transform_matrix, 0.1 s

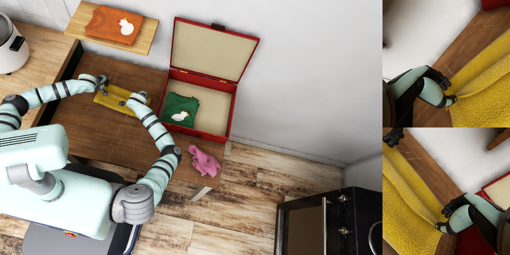R 579 -70 842, -2 0 -100, 100 0 -2, 22, tips 13 22 105, 17 56 105, 3 56 106. L 607 145 842, -2 0 -100, -100 0 2, 22, tips 12 -22 104, 18 -56 105, 4 -57 105. Base. Camera -6 -322 2036, 40 -2 -92, 23 -97 12
right matrix: -0.001 1.000 -0.018 0.579 1.000 0.001 0.000 -0.070 0.000 -0.018 -1.000 0.842; gripper: 0.022; thumb: 0.013 0.022 0.105; index: 0.017 0.056 0.105; middle: 0.003 0.056 0.106
left matrix: -0.003 -1.000 -0.019 0.607 -1.000 0.003 0.001 0.145 -0.001 0.019 -1.000 0.842; gripper: 0.022; thumb: 0.012 -0.022 0.104; index: 0.018 -0.056 0.105; middle: 0.004 -0.057 0.105
base: 0.000 0.000 0.000

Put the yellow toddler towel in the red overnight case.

right matrix: -0.001 0.999 0.043 0.596 1.000 0.001 0.001 -0.070 0.001 0.043 -0.999 0.845; index: 0.017 0.057 0.105
left matrix: -0.003 -0.999 0.041 0.623 -1.000 0.003 0.000 0.145 -0.001 -0.041 -0.999 0.846; thumb: 0.013 -0.021 0.104; index: 0.018 -0.057 0.105
